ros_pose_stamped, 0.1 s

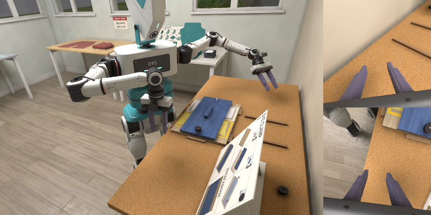R 421 -88 132, 0 0 -100, 70 72 0, 49. L 319 715 115, 76 -2 -65, -3 -100 0, 55. Base. Camera 1126 -328 679, -81 30 -50, 38 92 -6
right_pose: {position: {x: 0.4213, y: -0.0883, z: 0.1317}, orientation: {x: -0.376, y: -0.927, z: 0.000, w: 0.001}}
right_gripper: {position: 0.0487}
left_pose: {position: {x: 0.3188, y: 0.7152, z: 0.1145}, orientation: {x: 0.907, y: -0.012, z: 0.421, w: 0.006}}
left_gripper: {position: 0.0547}
base: {forward: 0.0000, left: 0.0000, turn_left: 0.000}

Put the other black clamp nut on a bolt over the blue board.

right_pose: {position: {x: 0.4213, y: -0.0887, z: 0.1316}, orientation: {x: -0.376, y: -0.927, z: 0.001, w: 0.001}}
left_pose: {position: {x: 0.3191, y: 0.7152, z: 0.1148}, orientation: {x: 0.907, y: -0.012, z: 0.421, w: 0.006}}
base: {forward: -0.0006, left: 0.0000, turn_left: -0.115}
